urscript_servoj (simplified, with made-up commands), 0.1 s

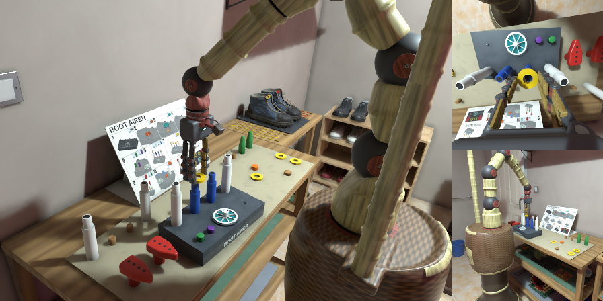R joints -17 1 34 102 0 43 18, 489 139 210, -2 0 -100, 3 100 0, 49. Torso joints 252. Camera -85 816 741, 51 -73 -45, -80 -60 6
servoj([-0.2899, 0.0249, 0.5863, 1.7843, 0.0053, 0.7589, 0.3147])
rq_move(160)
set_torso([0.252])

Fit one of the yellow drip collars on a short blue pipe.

servoj([-0.2923, 0.0397, 0.5919, 1.7741, 0.0114, 0.7416, 0.3126])
rq_move(178)
